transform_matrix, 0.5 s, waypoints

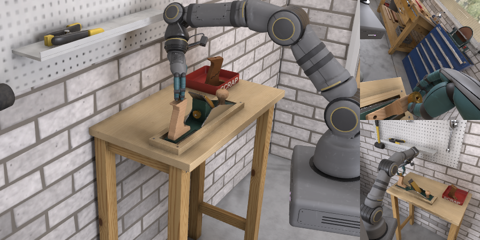R 501 -34 145, 0 1 -100, -19 98 1, 18, tips 13 24 104, 20 54 105, 5 55 105. Base. Camera 247 1173 669, 18 -88 -44, -98 -22 3
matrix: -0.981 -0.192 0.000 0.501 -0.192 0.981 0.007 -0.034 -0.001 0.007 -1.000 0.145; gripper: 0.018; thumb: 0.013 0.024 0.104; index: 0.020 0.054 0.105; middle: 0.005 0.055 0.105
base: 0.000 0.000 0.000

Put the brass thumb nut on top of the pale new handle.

matrix: -0.973 0.231 -0.002 0.500 0.231 0.973 0.003 -0.036 0.002 0.002 -1.000 0.144; gripper: 0.003; thumb: 0.014 0.035 0.101; index: 0.019 0.048 0.103; middle: 0.005 0.049 0.103
